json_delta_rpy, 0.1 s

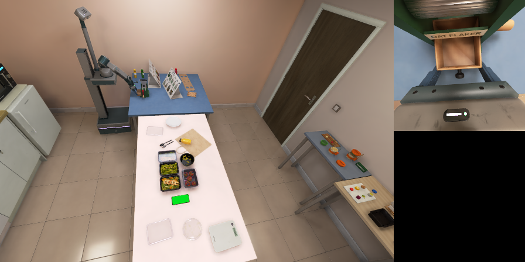R 431 -233 44, 39 -2 -92, -3 -100 1, 93. Base. Camera 586 -2317 1430, 26 65 -72, 96 -24 13

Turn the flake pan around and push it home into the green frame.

{"arm": {"position": {"x": 2.1, "y": 0.0, "z": -0.2}, "grip": 0.75}}
